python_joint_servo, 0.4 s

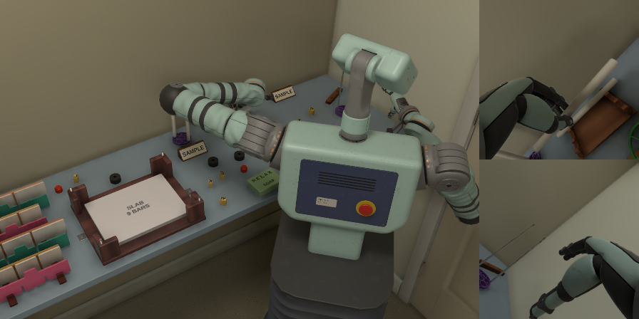R joints 25 31 -20 117 17 -38 35, 560 -119 161, 73 29 -62, 54 31 78, 81, tips 13 -10 103, 18 89 104, 3 90 105. L joints 55 82 -63 119 63 -102 135, 496 402 94, 15 16 -97, -70 -67 -22, 8, tips 13 -29 105, 20 -50 105, 6 -49 106. Torso joints 250. Base. Camera -1029 53 1221, 74 16 -66, 22 -98 0
right.servo_j([0.433, 0.541, -0.356, 2.050, 0.292, -0.671, 0.604])
right.gripper.move(0.081)
right.move_thumb(0.013, -0.010, 0.103)
right.move_index(0.018, 0.089, 0.104)
right.move_middle(0.003, 0.090, 0.105)
left.servo_j([0.966, 1.440, -1.093, 2.083, 1.098, -1.775, 2.364])
left.gripper.move(0.008)
left.move_thumb(0.013, -0.029, 0.105)
left.move_index(0.020, -0.050, 0.105)
left.move_middle(0.006, -0.049, 0.106)
torso.move(0.250)
base.move(0.000, 0.000, 0.000)

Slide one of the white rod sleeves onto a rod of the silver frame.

left.servo_j([1.079, 1.509, -1.031, 2.211, 1.172, -1.889, 2.200])
left.gripper.move(0.000)
left.move_thumb(0.013, -0.036, 0.102)
left.move_index(0.020, -0.048, 0.105)
left.move_middle(0.005, -0.045, 0.104)
